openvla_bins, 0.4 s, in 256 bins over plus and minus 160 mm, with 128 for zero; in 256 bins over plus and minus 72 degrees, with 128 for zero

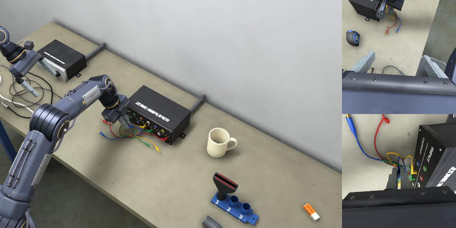R -176 43 1502, 37 66 65, 54 -72 43, 6. L -473 -116 1391, 55 68 49, -32 71 -62, 110. Camera 1233, 3 -65 -76

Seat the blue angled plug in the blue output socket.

132 128 151 127 127 126 0 128 128 128 128 128 128 255
